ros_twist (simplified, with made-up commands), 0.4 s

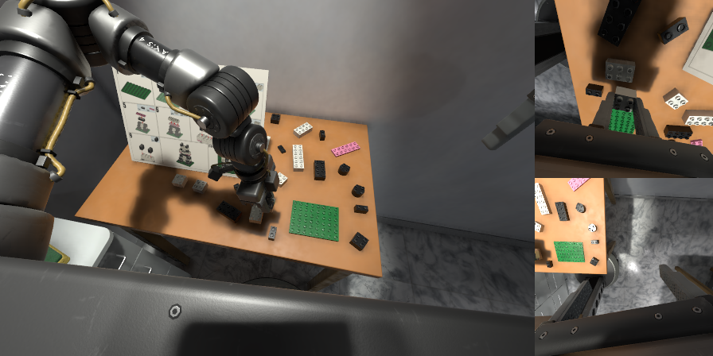R 370 -350 323, 0 0 -100, 18 -98 0, 110. L 361 32 64, -5 -23 -97, 98 -18 0, 30. Camera 120 7 540, 55 6 -83, 10 -99 0

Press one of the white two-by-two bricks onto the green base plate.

right_twist: {linear: {x: 0.000, y: 0.000, z: 0.000}, angular: {x: 0.00, y: 0.00, z: 0.00}}
right_gripper: {position: 0.110}
left_twist: {linear: {x: 0.007, y: -0.207, z: -0.005}, angular: {x: 0.01, y: -0.01, z: 0.14}}
left_gripper: {position: 0.000}
